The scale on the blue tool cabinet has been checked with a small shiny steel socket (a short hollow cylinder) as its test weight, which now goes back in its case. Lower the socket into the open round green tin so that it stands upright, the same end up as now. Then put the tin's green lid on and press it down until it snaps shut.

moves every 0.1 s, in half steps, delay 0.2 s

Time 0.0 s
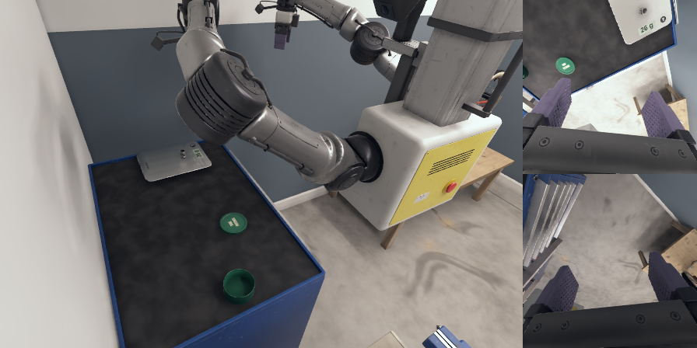C539 R527576536499600500522501598094e593560498 L472579429496600505514496599094e493547349

hold
B500496502
B500486508
B501472515
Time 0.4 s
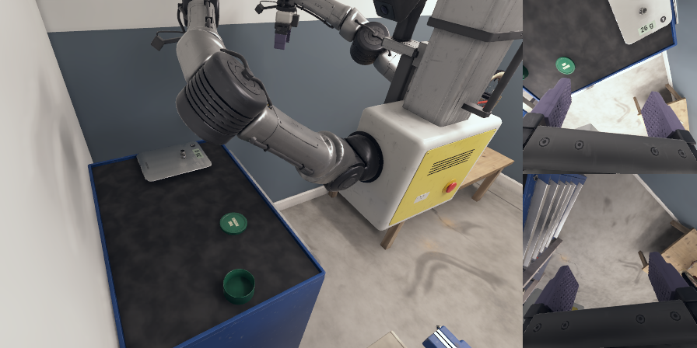C539 R527576536499600500522501598094e593560498 L472578429496600505514496599094e493547349

B501458522
B500448527
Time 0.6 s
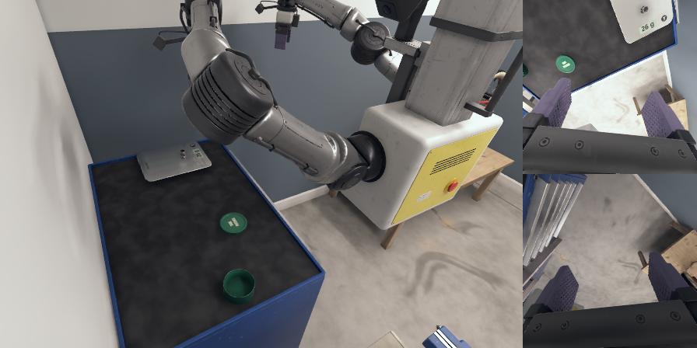C539 R529576536499600500520501598094e596560500 L476578429496600505512496599094e499547349

B499441531
B497439533
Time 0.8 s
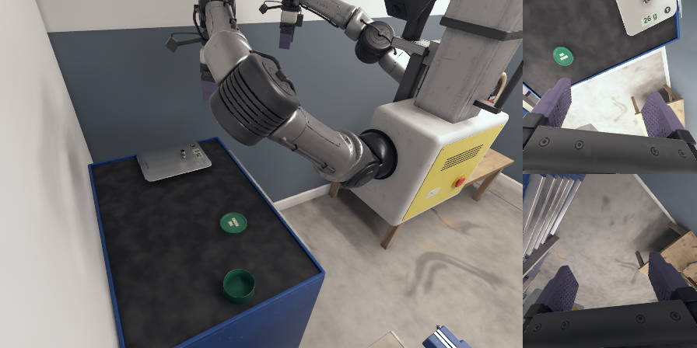C539 R532576538499600500517500599094e599560502 L482578429496600505509496599094e505547350

B496440532
B495445530
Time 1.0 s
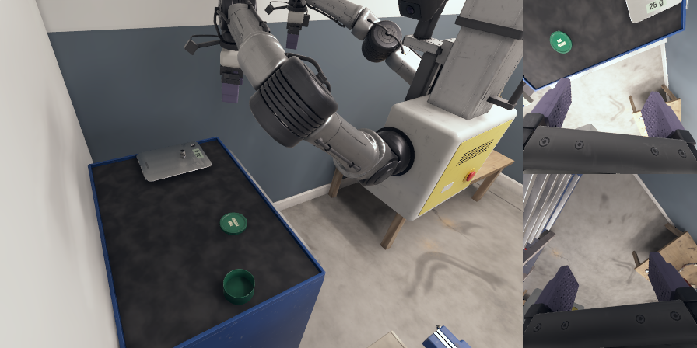C539 R538576540499600500512500599094e606560507 L494578429496600505504496600094e519547351

B495453526
B495464520
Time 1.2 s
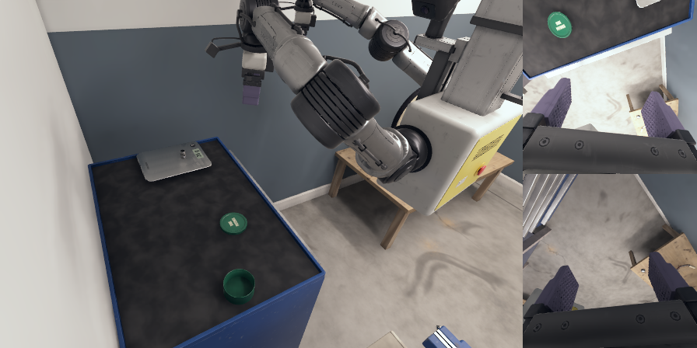C539 R544576541499600500507500600094e613560512 L505579428496600504499496600094e534547352

B496477512
hold
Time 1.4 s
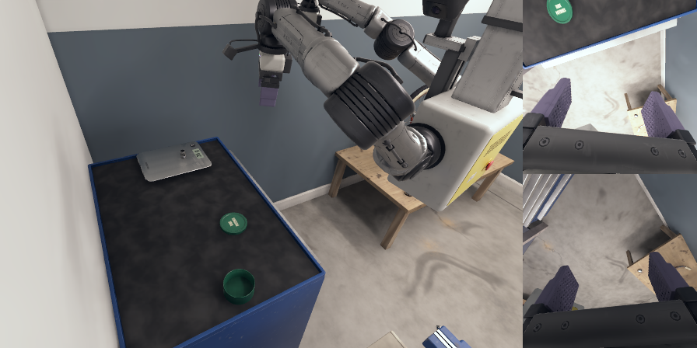C539 R549576543499600500503500600094e619560516 L514579428495600504496495600094e547547353

hold
hold
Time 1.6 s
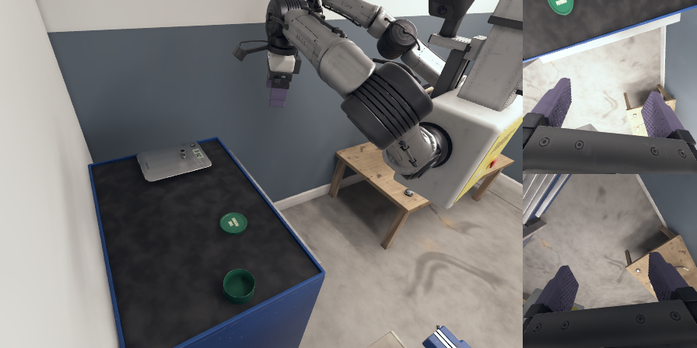C539 R551576543499600500502500600094e623560518 L518579428495600504494496600094e554547353

hold
hold
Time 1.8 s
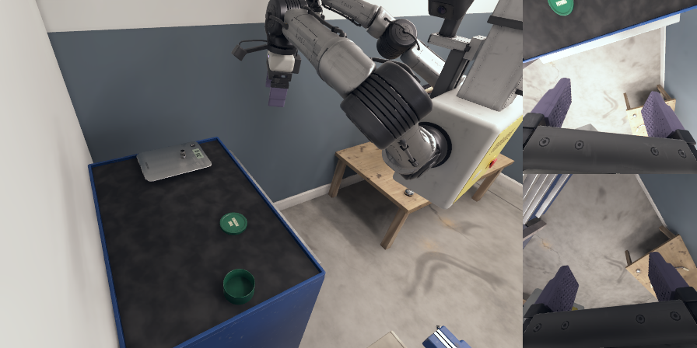C539 R550576543499600499502501600094e623560518 L517578427495600504494496600094e554547353

hold
hold
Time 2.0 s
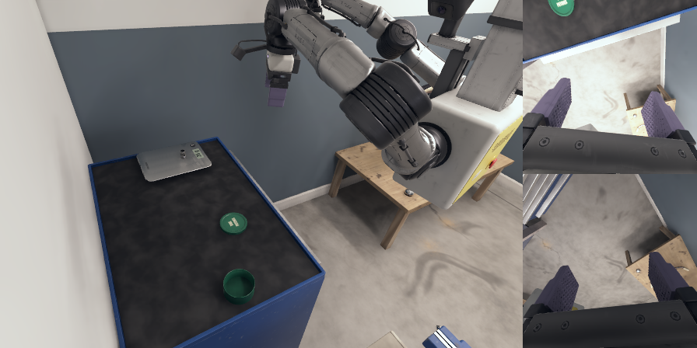C539 R550576543499600500502500600094e623560518 L517579428495600504494496600094e554547353

L487510506500502502460
L472520512499502504460
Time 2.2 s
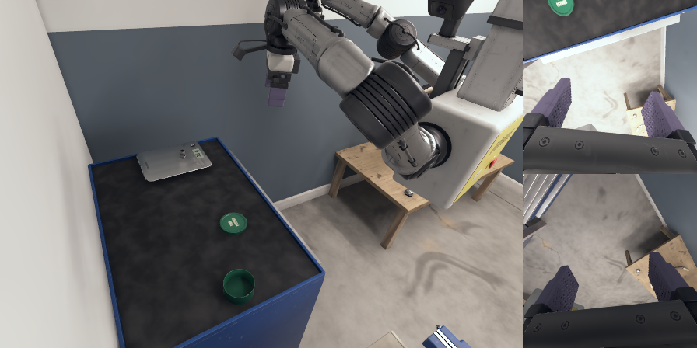C539 R550576543499600500502500600094e623560518 L517579428495600504494496600094e554547353

L453532519501504506460
L438540525501508508460
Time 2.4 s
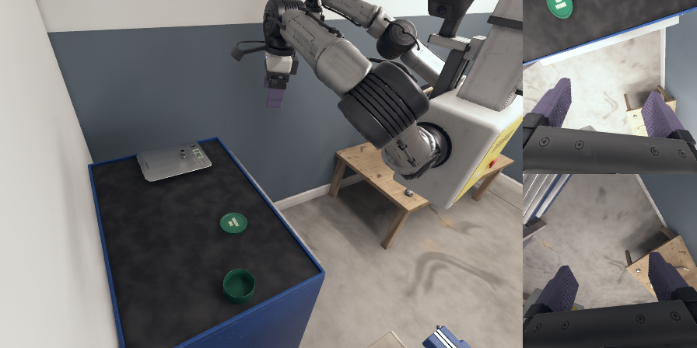C539 R550576543499600500502501600094e623560518 L515580428494600504495496600094e553547354

L428550532500510510462
L422554535500510512500e464508539
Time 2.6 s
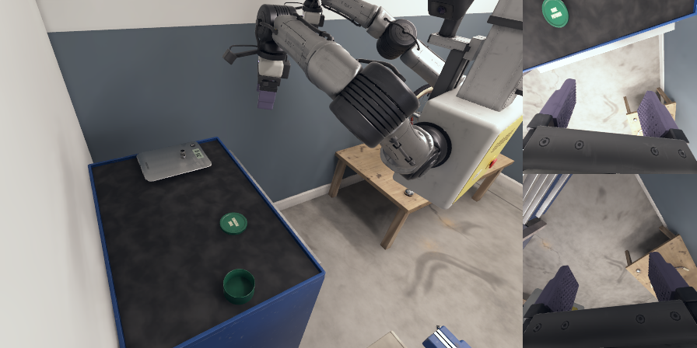C539 R550576543499600500502500600094e623560518 L509584431492600504497495600078e550548356

L418558534500510514500e464508541
L418558534500512514500e463512543
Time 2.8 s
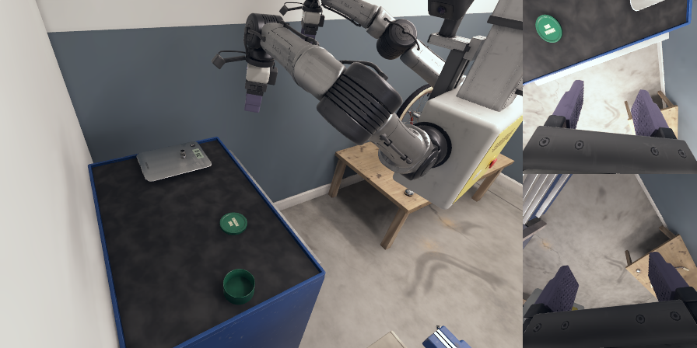C539 R550576543499600500502500600094e623560518 L499591435488599505502495600055e544550362

L420558535502512514500e463516543
L420560535502510514500e465516545
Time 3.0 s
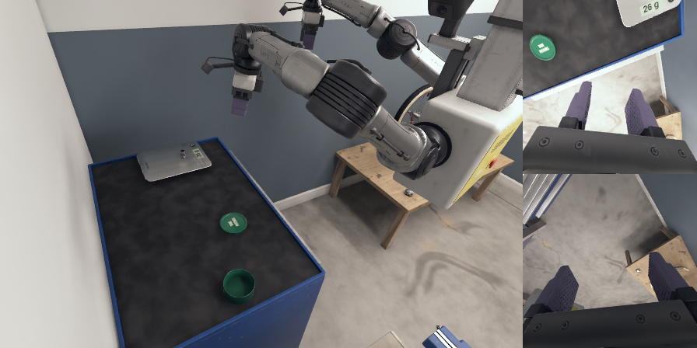C539 R550576543499600500502500600094e623560519 L492596438484599505505496600044e542551364

L420560535502510514500
L422562535500512514500
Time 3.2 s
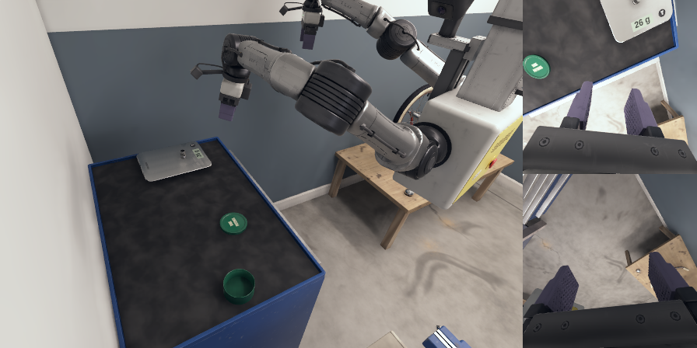C539 R550576543499600500502500600094e623560518 L482604442478597506510496599044e536553371

L422564533500512512500
L424566533502510512500
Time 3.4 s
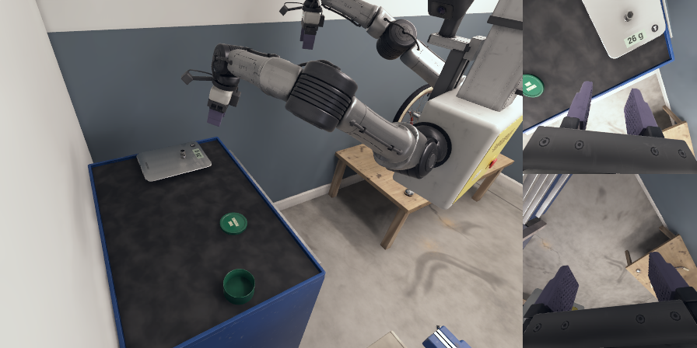C539 R550576543499600500502500600094e623560518 L473611446474596507515497599044e532556377

L426568533502510514500
L430568532500512514500
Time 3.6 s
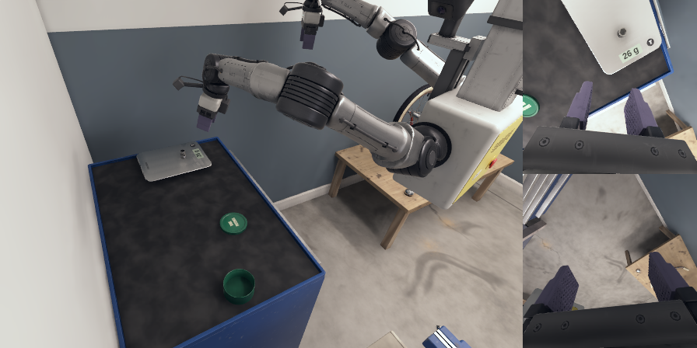C539 R550576543499600500502500600094e623560518 L467616449472596508518497598044e530557380

L435570529500512512500
L444568524502510512500
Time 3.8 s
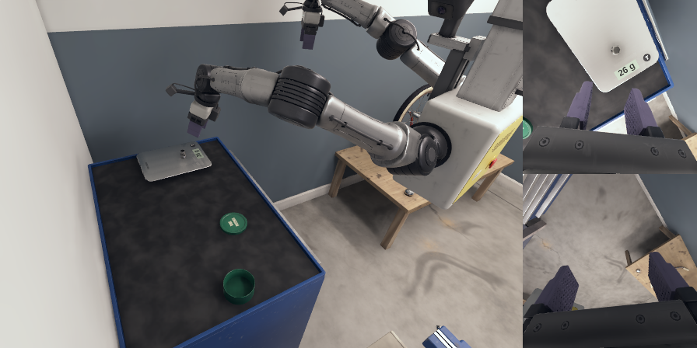C539 R550576543499600500502500600094e623560518 L459624452467594509522498598044e526561386

L457562518502508512500
L470554514500506510500
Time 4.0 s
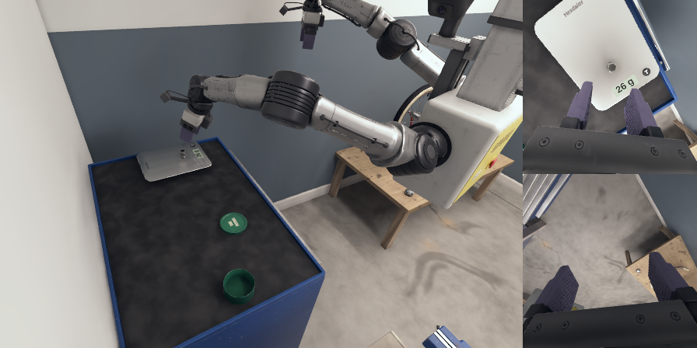C539 R550576543499600500502500600094e623560518 L452631455464593511526499597044e523565391

L482542509501504506500
L489530504
